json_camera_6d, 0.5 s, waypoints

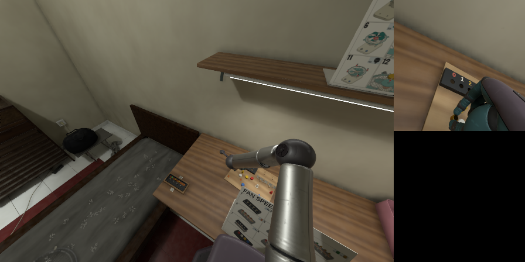R 277 264 921, 0 72 69, 80 -42 44, 2, tips 15 33 124, 16 57 126, 7 44 69, -10 40 61, -22 40 56. Base. Camera 895, 0 -73 -69
{"arm": {"position": [0.277, 0.264, 0.921], "rotation": [-0.605, -0.550, 0.575, 0.796, -0.418, 0.438], "gripper": 0.002, "thumb": [0.015, 0.033, 0.124], "index": [0.016, 0.057, 0.126], "middle": [0.007, 0.044, 0.069], "ring": [-0.010, 0.040, 0.061], "little": [-0.022, 0.040, 0.056]}, "base": [0.000, 0.000, 0.000]}

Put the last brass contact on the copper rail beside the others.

{"arm": {"position": [0.084, 0.285, 0.880], "rotation": [-0.049, -0.690, 0.722, 0.998, -0.054, 0.016], "gripper": 0.000, "thumb": [0.016, 0.037, 0.123], "index": [0.017, 0.053, 0.125], "middle": [0.007, 0.044, 0.069], "ring": [-0.010, 0.041, 0.061], "little": [-0.021, 0.040, 0.056]}, "base": [0.000, 0.000, 0.000]}
